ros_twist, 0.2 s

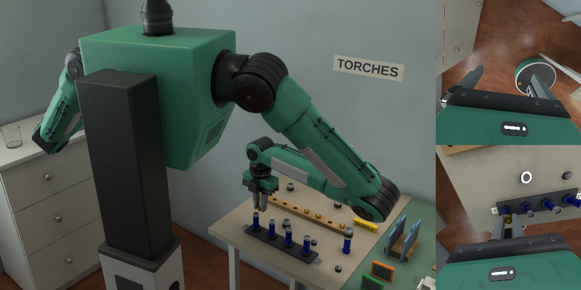R 284 -171 884, 1 0 -100, -25 -97 0, 18. L 453 479 993, 0 0 -100, 0 -100 0, 110. Base. Camera -763 -580 1661, 79 42 -44, 45 -89 -4

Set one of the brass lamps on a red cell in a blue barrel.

right_twist: {linear: {x: -0.027, y: 0.046, z: -0.021}, angular: {x: 0.00, y: 0.00, z: 0.00}}
right_gripper: {position: 0.013}
left_twist: {linear: {x: 0.000, y: 0.000, z: 0.000}, angular: {x: 0.00, y: 0.00, z: 0.00}}
left_gripper: {position: 0.110}
cmd_vel: {linear: {x: 0.000, y: 0.000}, angular: {z: 0.00}}
